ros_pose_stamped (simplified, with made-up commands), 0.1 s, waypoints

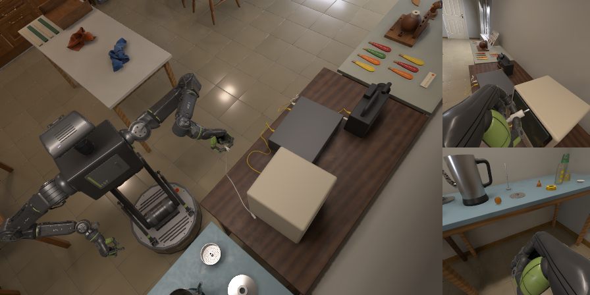R 260 -216 40, 34 57 -75, 85 -52 0, 0, tips 21 44 80, 17 48 124, 6 44 75, -10 41 66, -22 39 60. L 392 454 429, 70 -2 -71, -3 -100 0, 0, tips 18 -37 106, 18 -57 108, 7 -45 62, -10 -43 56, -22 -42 51. Base. Camera 913 182 1501, -45 21 -87, 63 77 -14
right_pose: {position: {x: 0.2602, y: -0.2155, z: 0.0397}, orientation: {x: -0.817, y: -0.457, z: -0.307, w: 0.174}}
right_gripper: {position: 0.0000}
right_thumb: {thumb_x: 0.0211, thumb_y: 0.0440, thumb_z: 0.0802}
right_index: {index_x: 0.0172, index_y: 0.0477, index_z: 0.1245}
right_middle: {middle_x: 0.0060, middle_y: 0.0435, middle_z: 0.0747}
right_ring: {ring_x: -0.0097, ring_y: 0.0405, ring_z: 0.0659}
right_little: {little_x: -0.0219, little_y: 0.0388, little_z: 0.0601}
left_pose: {position: {x: 0.3924, y: 0.4544, z: 0.4290}, orientation: {x: 0.926, y: -0.013, z: 0.378, w: 0.007}}
left_gripper: {position: 0.0000}
left_thumb: {thumb_x: 0.0178, thumb_y: -0.0371, thumb_z: 0.1055}
left_index: {index_x: 0.0185, index_y: -0.0569, index_z: 0.1078}
left_middle: {middle_x: 0.0067, middle_y: -0.0451, middle_z: 0.0624}
left_ring: {ring_x: -0.0099, ring_y: -0.0430, ring_z: 0.0557}
left_little: {little_x: -0.0217, little_y: -0.0416, little_z: 0.0507}
base: {forward: 0.0000, left: 0.0000, turn_left: 0.000}

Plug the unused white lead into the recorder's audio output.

right_pose: {position: {x: 0.2608, y: -0.2161, z: 0.0394}, orientation: {x: -0.814, y: -0.460, z: -0.309, w: 0.175}}
right_thumb: {thumb_x: 0.0224, thumb_y: 0.0454, thumb_z: 0.0811}
right_index: {index_x: 0.0167, index_y: 0.0478, index_z: 0.1245}
right_middle: {middle_x: 0.0060, middle_y: 0.0439, middle_z: 0.0748}
right_ring: {ring_x: -0.0097, ring_y: 0.0406, ring_z: 0.0658}
right_little: {little_x: -0.0221, little_y: 0.0384, little_z: 0.0608}
left_pose: {position: {x: 0.3929, y: 0.4544, z: 0.4288}, orientation: {x: 0.926, y: -0.013, z: 0.378, w: 0.007}}
left_thumb: {thumb_x: 0.0206, thumb_y: -0.0611, thumb_z: 0.0885}
left_index: {index_x: 0.0255, index_y: -0.0299, index_z: 0.0838}
left_middle: {middle_x: 0.0067, middle_y: -0.0444, middle_z: 0.0632}
left_ring: {ring_x: -0.0101, ring_y: -0.0433, ring_z: 0.0555}
left_little: {little_x: -0.0210, little_y: -0.0408, little_z: 0.0514}
base: {forward: -0.0173, left: 0.0403, turn_left: 0.029}
